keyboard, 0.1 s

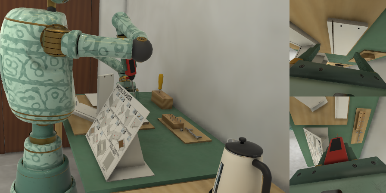R -50 300 1505, 23 97 4, 80 -21 57, 42. L -61 566 1783, 18 78 -60, 97 -4 25, 110. Base. Camera 644, 2 28 96, 100 -7 0

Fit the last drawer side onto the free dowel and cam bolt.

R> x10 L> d4 f1 w1 k1 q2 j1
